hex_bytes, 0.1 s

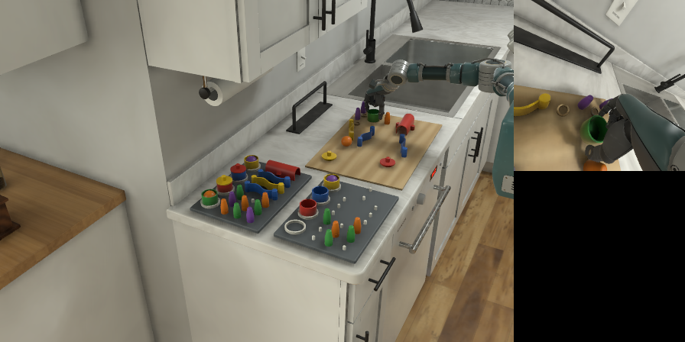R 411 915 1917, 0 100 1, -47 -1 88, 39, tips 15 10 125, 15 83 125, 6 43 74, -10 40 66, -21 39 59. Base. Camera 955, -3 52 86, 100 5 0

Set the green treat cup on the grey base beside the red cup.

800800800800800800B0380083F8008007B2800800800800800800800800800800800800800
